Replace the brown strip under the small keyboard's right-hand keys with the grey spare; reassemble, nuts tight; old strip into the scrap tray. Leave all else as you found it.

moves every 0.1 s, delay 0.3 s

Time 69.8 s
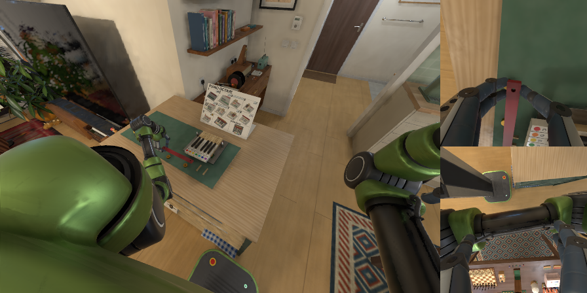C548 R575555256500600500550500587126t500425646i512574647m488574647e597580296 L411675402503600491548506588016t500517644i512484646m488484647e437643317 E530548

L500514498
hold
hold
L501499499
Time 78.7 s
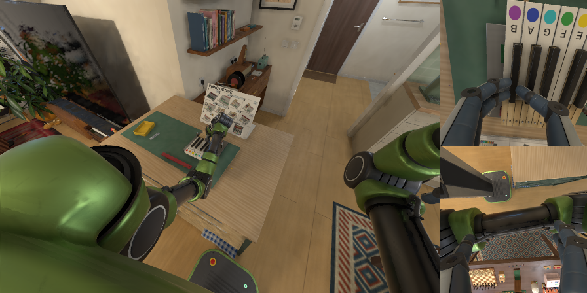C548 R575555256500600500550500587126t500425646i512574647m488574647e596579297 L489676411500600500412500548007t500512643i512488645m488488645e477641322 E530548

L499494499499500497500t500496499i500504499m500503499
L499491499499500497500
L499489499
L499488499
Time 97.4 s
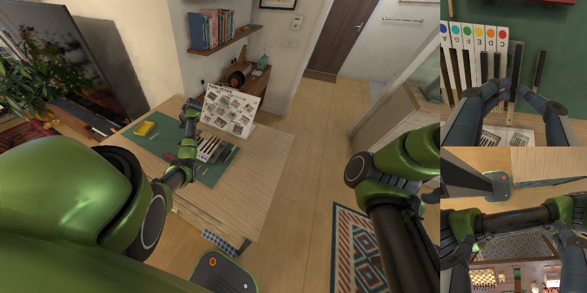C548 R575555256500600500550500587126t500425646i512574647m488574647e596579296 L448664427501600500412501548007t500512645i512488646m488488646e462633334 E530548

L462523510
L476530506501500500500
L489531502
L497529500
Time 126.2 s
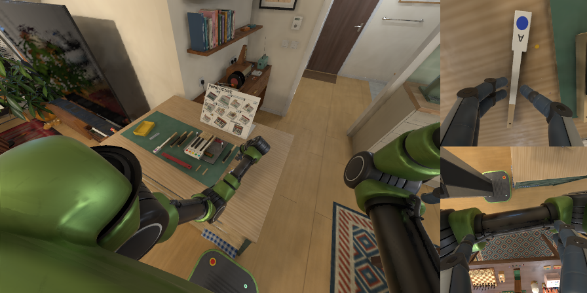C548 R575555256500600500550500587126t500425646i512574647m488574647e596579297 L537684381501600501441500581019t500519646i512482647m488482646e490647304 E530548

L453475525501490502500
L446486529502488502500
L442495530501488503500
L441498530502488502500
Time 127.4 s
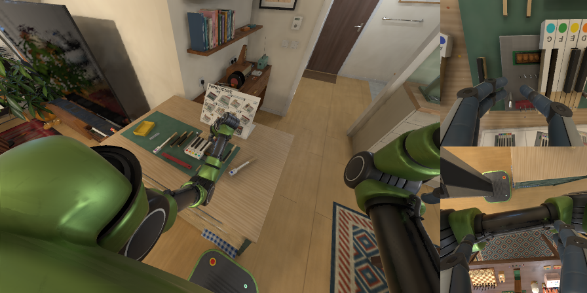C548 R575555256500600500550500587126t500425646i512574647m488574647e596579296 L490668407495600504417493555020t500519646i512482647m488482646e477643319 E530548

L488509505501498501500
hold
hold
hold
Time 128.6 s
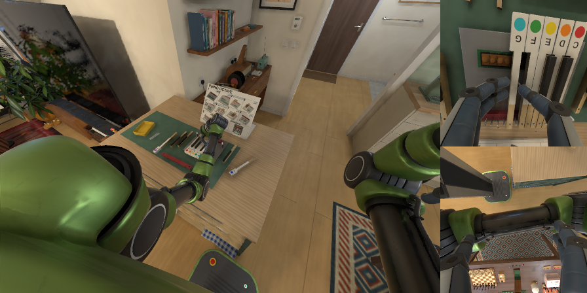C548 R575555256500600500550500587126t500425646i512574647m488574647e596579296 L479677412492600504413491549013t500516645i512485646m488485646e474642321 E530548

hold
hold
hold
Lt500501501i500506500m500506500
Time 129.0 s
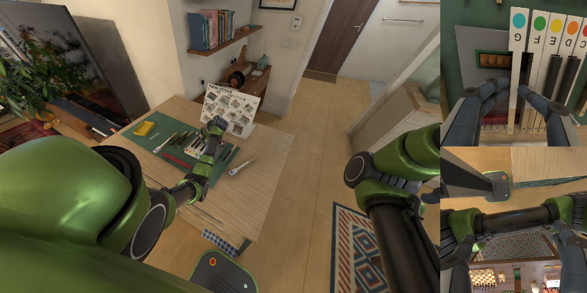C548 R575555256500600500550500587126t500425646i512574647m488574647e596579297 L479679413492600505413491549013t500515645i512484647m488485647e474643321 E530548

hold
Li500506500m500506500
Lt500500501i500502499m500502499
Lt500496499i500504498m500504498
Lt500492497i500506497m500506497
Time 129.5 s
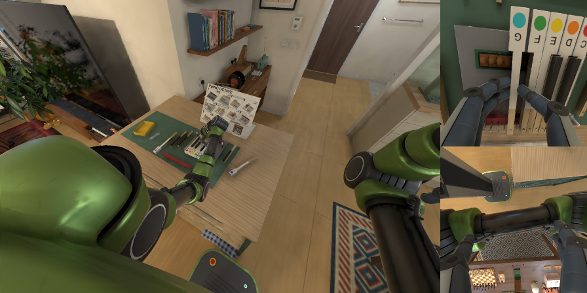C548 R575555256500600500550500587126t500425646i512574647m488574647e596580297 L479679413492600505413491548009t500515645i512488648m488489648e474643321 E530548

Lt500491496i500508497m500507497
L499502499
Li500508497
hold
L499501499
L499499499499499498500
L499497499499499497500
L499495499499499496500
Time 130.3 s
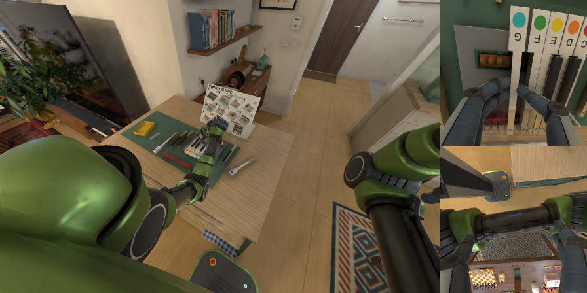C548 R575555256500600500550500587126t500425646i512574647m488574647e596580297 L479679413492600505413491549007t500513645i512489647m488489647e474643320 E530548

L499493499499500496500
L499491499499500497500
L499489499
L500487499500500499500
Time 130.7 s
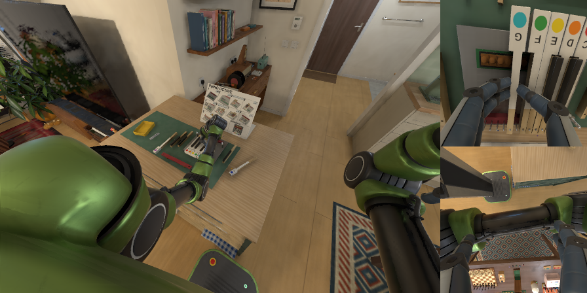C548 R575555256500600500550500587126t500425646i512574647m488574647e596579296 L479679412496600503412494548007t500513645i512489647m488489647e474642320 E530548

L500487499
L500488499
L500491499
hold
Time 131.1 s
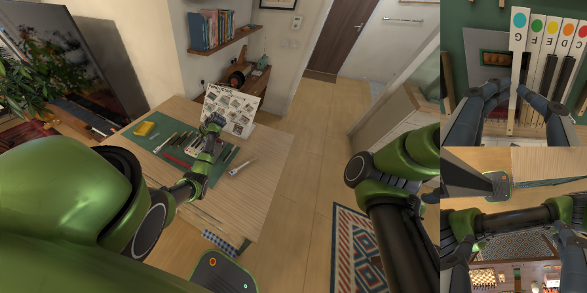C548 R575555256500600500550500587126t500425646i512574647m488574647e596579296 L479675413498600503412497548007t500513645i512489647m488489647e473642322 E530548

hold
hold
L502493496
L505488494500501500500
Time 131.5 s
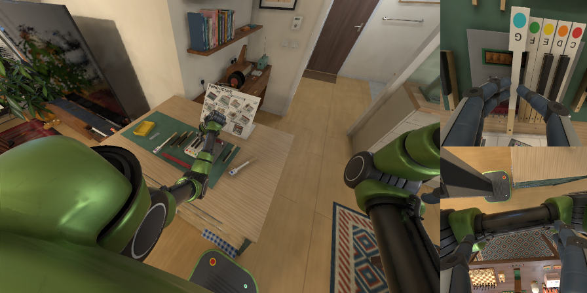C548 R575555256500600500550500587126t500425646i512574647m488574647e596579296 L479673413498600503412497548007t500513645i512489647m488489647e473641322 E530548

L514485488500503500500
L522488482500505500500
L532492474499507499500
L539495469499508499500
L546497465499510499500
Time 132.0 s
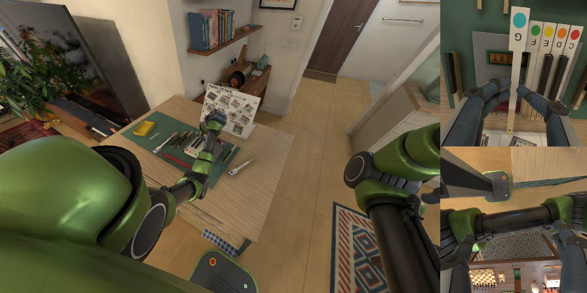C548 R575555256500600500550500587126t500425646i512574647m488574647e596579296 L481670411498600503413497549007t500513645i512489647m488489647e474641322 E530548

L550498462499511499500
L552499460499511499500
L553499458499511499500
L553499458499512499500
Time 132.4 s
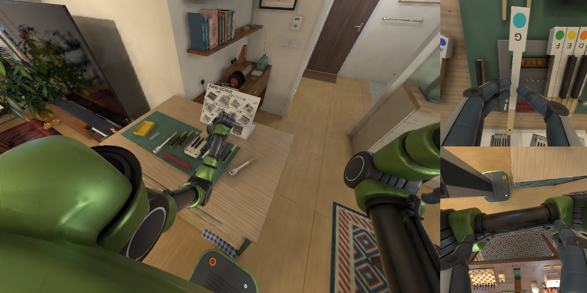C548 R575555256500600500550500587126t500425646i512574647m488574647e596579296 L493668402499600502418498557007t500513645i512489647m488489647e478645316 E530548

L553500458499512499500
L553501459499512499500
L552504460499511499500
L548512463499510499500
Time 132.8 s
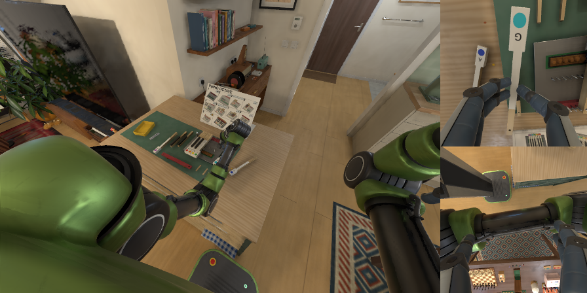C548 R575555256500600500550500587126t500425646i512574647m488574647e596579297 L514668386500600502428499569007t500513645i512489647m488489647e484648306 E530548

L541522468499509499500
L527532478499506499500
L514537487
L504536495500501499500
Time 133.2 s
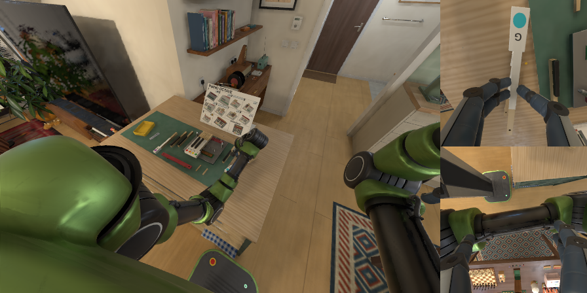C548 R575555256500600500550500587126t500425646i512574647m488574647e596579297 L530669374501600501436500577007t500513645i512489647m488489647e488649301 E530548

L501530498
L499522499
L499516499
hold
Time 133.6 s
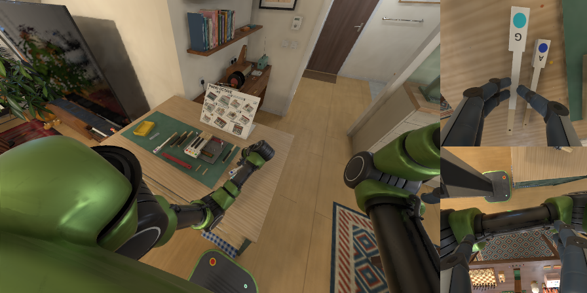C548 R575555256500600500550500587126t500425646i512574647m488574647e596579297 L538683369501600500441501581007t500513645i512489647m488489647e487651296 E530548

hold
hold
Lt500494498i500506498m500506498
Lt500498499i500502499m500502499
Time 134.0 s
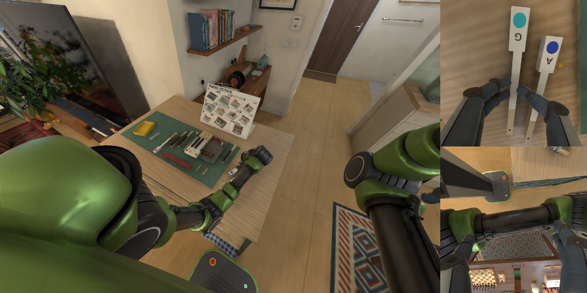C548 R575555256500600500550500587126t500425646i512574647m488574647e596579297 L538688368502600500441501581007t500513645i512489647m488489647e487652295 E530548

Lt500501500i500499500m500499500
Lt500502500i500498500m500498500
Lt500503500i500497500m500497500
Lt500504500i500496500m500496500
Li500496500m500496500
Lt500501501i500496500m500496500
Lt500500501
L499497499t500500501
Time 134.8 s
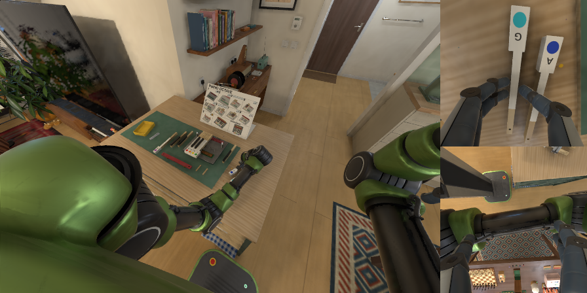C548 R575555256500600500550500587126t500425646i512574647m488574647e596580297 L538688369502600500441501581017t500518645i512484647m488484647e486652295 E530548

L500493499t500501500
L500486500
L500479499500501500500
L501472499500503500500
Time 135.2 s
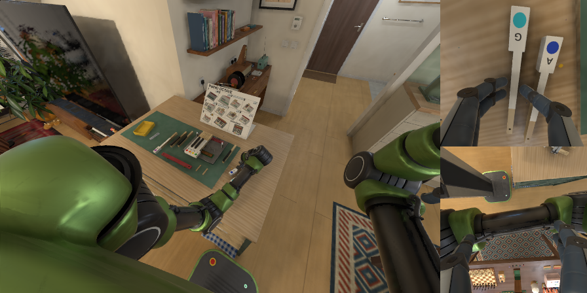C548 R575555256500600500550500587126t500425646i512574647m488574647e596579297 L538688369502600500441501581020t500518646i512482647m488482647e486652295 E530548

L503468497500508500500m500501500
L507472495499516500500i500501499
L512479492499525500500
L516486490498533500500
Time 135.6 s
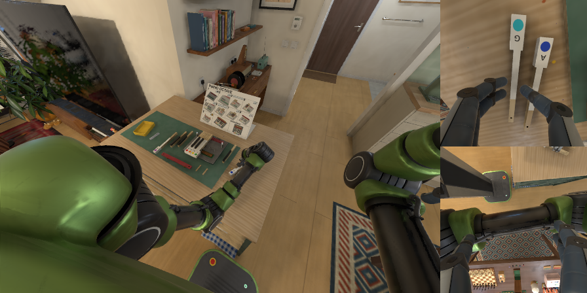C548 R575555256500600500550500587126t500425646i512574647m488574647e596579297 L538680368502600500443501582021t500519645i512481647m488481647e488651296 E530548

L519490488498538500500
L519493488498540500500
L520495488499540500500
L519497488499539500500
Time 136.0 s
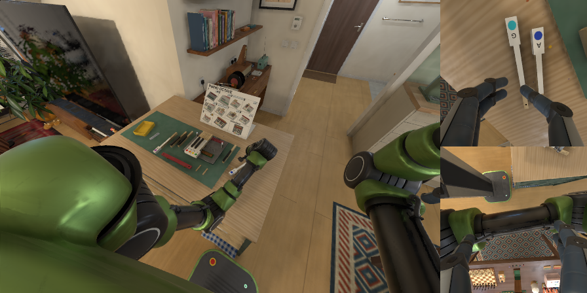C548 R575555256500600500550500587126t500425646i512574647m488574647e596579297 L543673366501600498470502595020t500519645i512482646m488482647e489651296 E530548

L519498489499538500500
L517498490499534500500
L514499491499528500500
L509499494499518500500
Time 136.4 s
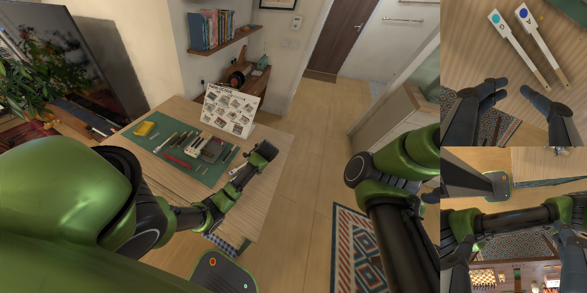C548 R575555256500600500550500587126t500425646i512574647m488574647e596579297 L550672362499600496518504598020t500519645i512483646m488482647e488651295 E530548

hold
hold
hold
hold
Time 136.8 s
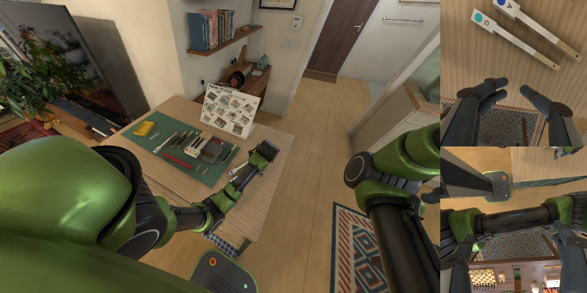C548 R575555256500600500550500587126t500425646i512574647m488574647e596580297 L554672359497600495548506588020t500519645i512483646m488482647e488651295 E530548

hold
hold
L498500499
hold
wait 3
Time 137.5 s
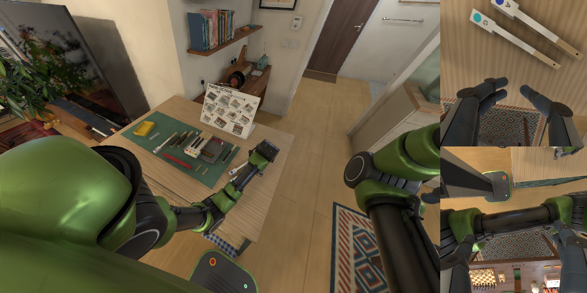C548 R575555256500600500550500587126t500425646i512574647m488574647e596579297 L554672359497600495548506587020t500519645i512483646m488482647e488651295 E530548

B500505500
B500515500
B500527500
L495499502 B500537500
L494499502500500499500 B500546500
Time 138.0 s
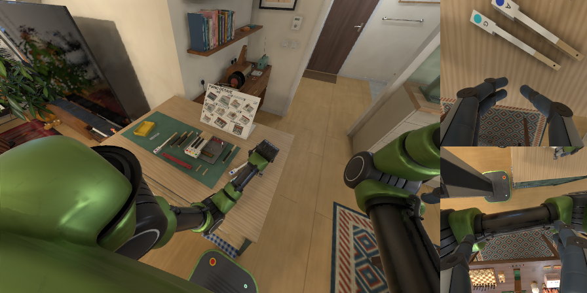C548 R575555256500600500550500587126t500425646i512574647m488574647e595580297 L554672360497600495548506587020t500519645i512483646m488482647e488651295 E530548

B499554500
B499560500
L500499499 B500564500
B500567500
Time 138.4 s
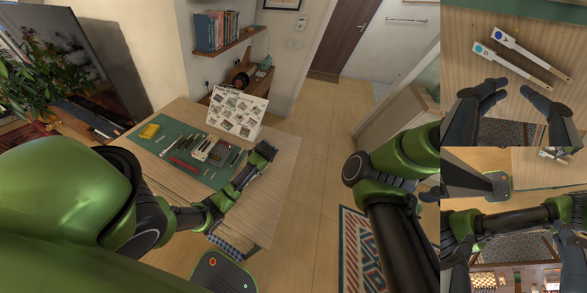C548 R574555257500600500550500587126t500425646i512574647m488574647e594579297 L554672360497600495548505587020t500519645i512483646m488482647e488651295 E530548

B499569500
B499569500
B500566500
B500561500
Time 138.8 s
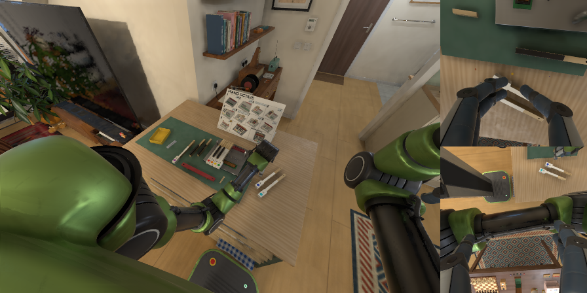C548 R575555256500600500550500587126t500425646i512574647m488574647e595580297 L554672360497600495548505587020t500519645i512483646m488482647e488651295 E530548

B500555500
B500548500
B500539500
B499529500
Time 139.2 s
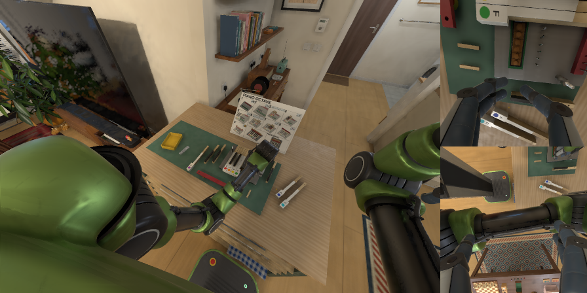C548 R575554256500600500550500587126t500425646i512574647m488574647e600579295 L555672359498600495548505587020t500519645i512483646m488482647e492651293 E530548

B500518500
B500508500
hold
hold
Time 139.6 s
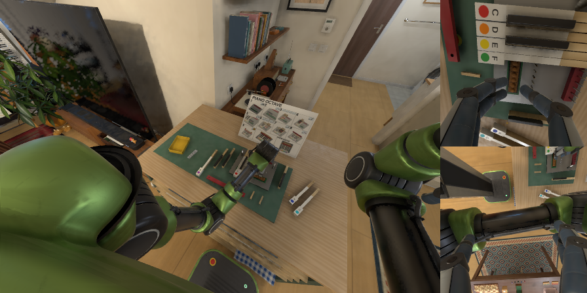C548 R575554256500600500550500587126t500425646i512574647m488574647e598579295 L555672359498600495548505587020t500519645i512483646m488482647e491651293 E530548

hold
hold
hold
hold
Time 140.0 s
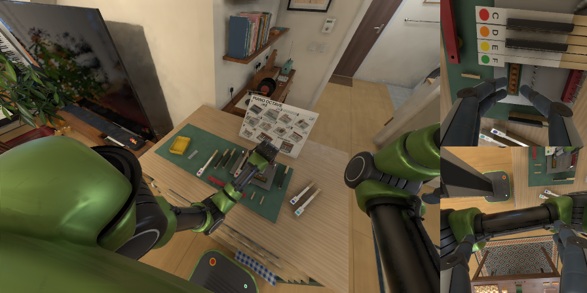C548 R575555256500600500550500587126t500425646i512574647m488574647e596580297 L554672360497600495548505587020t500519645i512483646m488482647e488651295 E530548

hold
hold
hold
L501506497t500499499m500502499
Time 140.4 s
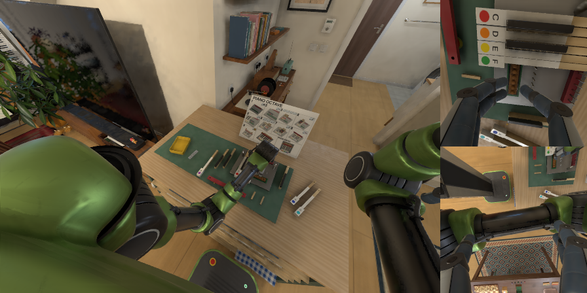C548 R575555256500600500550500587126t500425646i512574647m488574647e596579296 L554672359497600495548505587020t500519645i512483646m488482647e489651294 E530548

L501513496t500495498i500503499m500505498
L501520496t500499500i500500501m500502499
L501521497t500497499i500502499m500503499
L501520497t500495499i500504499m500504499
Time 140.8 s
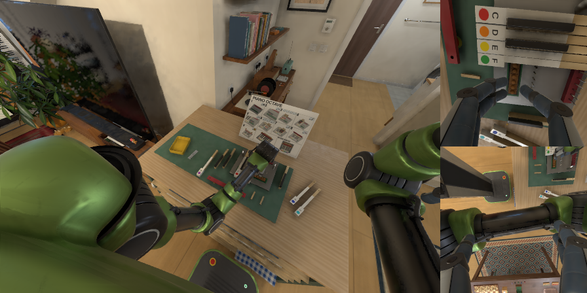C548 R575555256500600500550500587126t500425646i512574647m488574647e596579297 L554673359497600495548505587019t500519645i512483646m488483647e488651294 E530548

L500518498t500492497i500507497m500506498
L500514499i500505499
L499510500t500503501i500498501m500497501
L499505499t500502501i500499501m500499501
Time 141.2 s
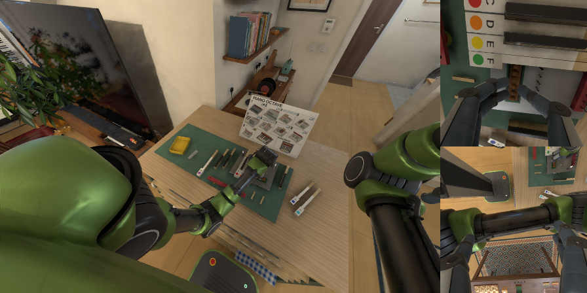C548 R575555256500600500550500587126t500425646i512574647m488574647e596579297 L555680358497600495548506587010t500514644i512486645m488487645e487652292 E530548

Lt500506503i500497502m500496502
L499502499t500502502i500501500m500500501
hold
Lt500501501i500503499m500502500
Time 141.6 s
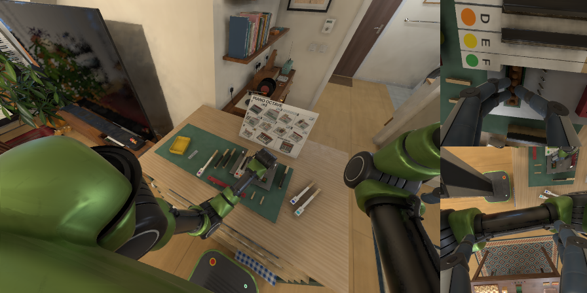C548 R575555256500600500550500587126t500425646i512574647m488574647e596580297 L555683358497600496548505587005t500510642i512487645m488489645e486653292 E530548

Lt500506503i500502501m500502501
L499502499t500507503i500503501m500498501
L499501499
L499501499i500504500
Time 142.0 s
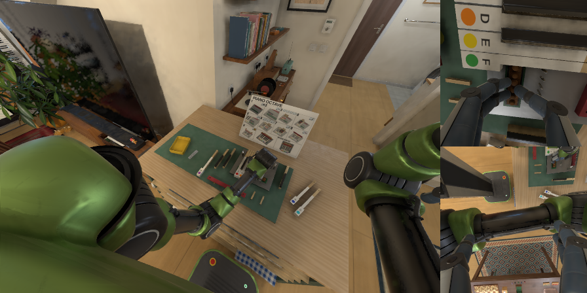C548 R575555256500600500550500587126t500425646i512574647m488574647e596580297 L555683359498600496548505587004t500510643i512488646m488489646e486653292 E530548

Li500505500
L499500500t500505502i500501500m500501500
Lt500500501i500503498m500504498
Lt500499500i500504498m500505498
L499499500t500497499i500505498
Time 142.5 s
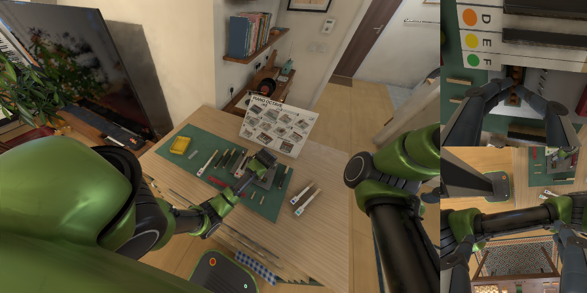C548 R575555257500600500550500587126t500425646i512574647m488574647e596580297 L555682358497600496548505587005t500511643i512491647m488487647e486653292 E530548

L499498499t500497499i500506498m500503499
L499497499t500496498m500504499
L500495499t500495498i500507497
L501494499i500508497m500503499
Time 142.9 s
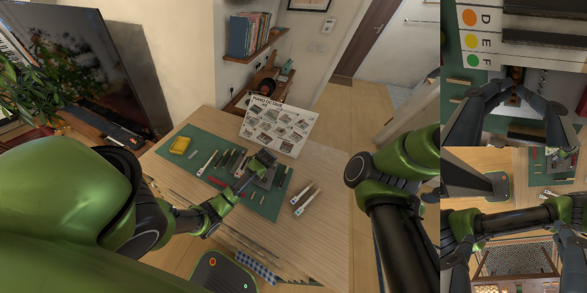C548 R575555256500600500550500587126t500425646i512574647m488574647e596580297 L555683358497600495548505587004t500511644i512490647m488490645e486653292 E530548

L501493498t500494498m500504499
L501492498t500493497i500509496
L501491499t500492497m500505498
L500491499i500510496
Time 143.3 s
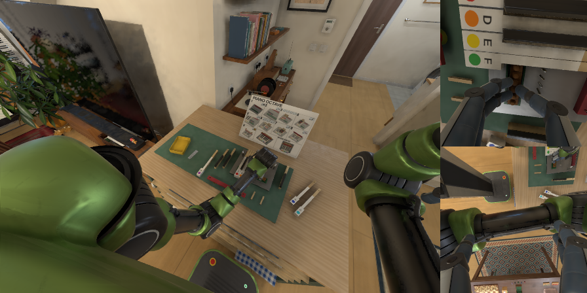C548 R575555256500600500550500587126t500425646i512574647m488574647e596579297 L556681358497600495548505587003t500511644i512490647m488492645e486653292 E530548

Lt500491496m500505498
L499497499
Li500510495
hold
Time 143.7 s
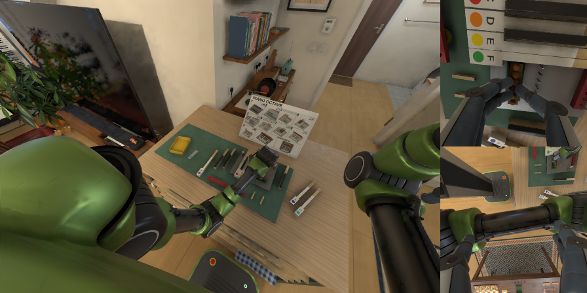C548 R575555256500600500550500587126t500425646i512574647m488574647e596579297 L556679358497600495548505587002t500511644i512491647m488493645e487652292 E530548

hold
L499491499
L498483500
L494476502500498500500
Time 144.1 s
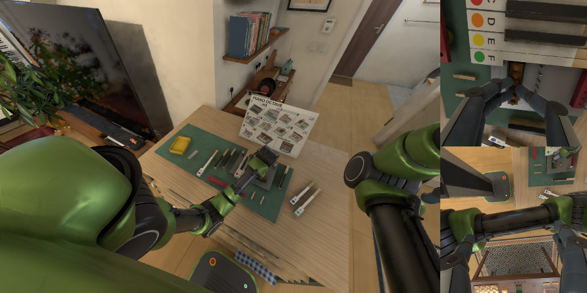C548 R575555256500600500550500587126t500425646i512574647m488574647e596579297 L556678358497600495548505587002t500511644i512491647m488493645e487652293 E530548

L486475506500495500500
L473479513500491500500
L460486519500487500500
L448493525500483500500
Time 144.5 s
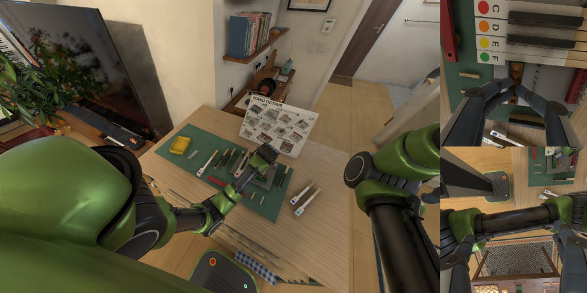C548 R575555256500600500550500587126t500425646i512574647m488574647e596579297 L555673358497600495547505588002t500511644i512491647m488493645e488652294 E530548

L441497528500480500500
L438499529500478500500
L437499530500478501500
L438499530500478501500
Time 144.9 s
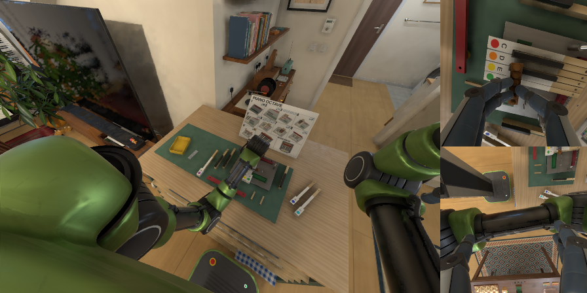C548 R575555256500600500550500587126t500425646i512574647m488574647e596580297 L541668365499600495532505595002t500511644i512491647m488493645e485652295 E530548

L438499530500479501500
L438500530500479500500
L437499530500479500500
L437499530500478500500
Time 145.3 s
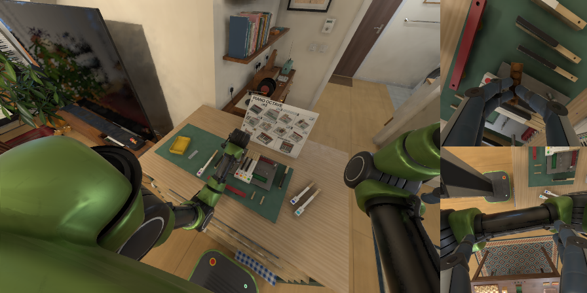C548 R575555256500600500550500587126t500425646i512574647m488574647e596579297 L517668377500600494503506600002t500511644i512491647m488493645e477653298 E530548

L437499529500478501500
L438499529500479501500
L438499530500479501500
L438499530501479500500
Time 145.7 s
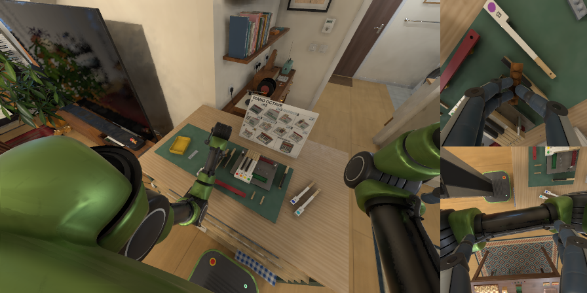C548 R575555256500600500550500587126t500425646i512574647m488574647e596580297 L498668387502600494480506598002t500511644i512491647m488493645e473653302 E530548

L438499530501478501500
L438499529501478501500
L438499529500478501500
L438499529500479500500
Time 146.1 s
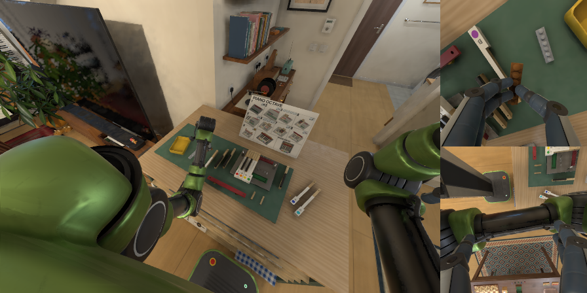C548 R575555256500600500550500587126t500425646i512574647m488574647e596579296 L476668398504600495456506589002t500511644i512491647m488493645e467651308 E530548

L439499529501479500500
L443501527501480500500
L447504524501482501500
L457510520500485501500
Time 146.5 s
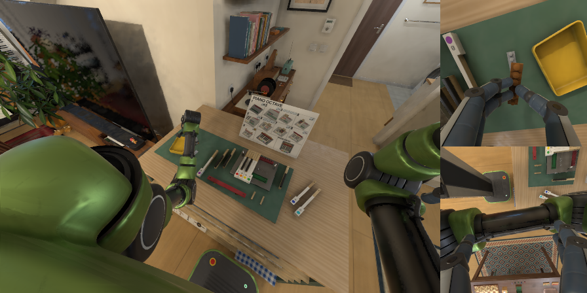C548 R575555256500600500550500587126t500425646i512574647m488574647e596579296 L454668408505600495434507575002t500511644i512491647m488493645e461646317 E530548

L466515516501488501500
L478519510501492501500
L488519505
L495513501
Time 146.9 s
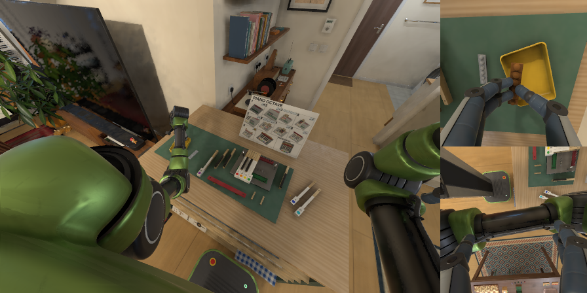C548 R575555256500600500550500587126t500425646i512574647m488574647e596579296 L435672418506600496419507558002t500511644i512491647m488493645e454639327 E530548

L499506499500499500500
hold
hold
hold
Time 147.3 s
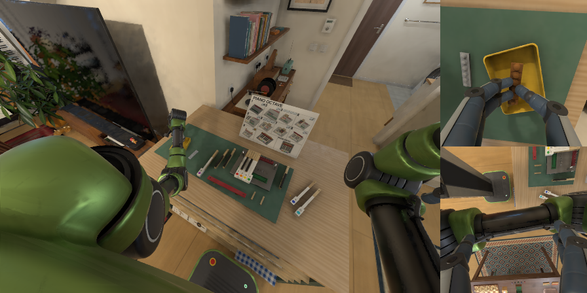C548 R575555256500600500550500587126t500425646i512574647m488574647e596579296 L432677419505600497417506555002t500511644i512491647m488493645e452639327 E530548

hold
hold
L501497498
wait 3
L499502502501500500500
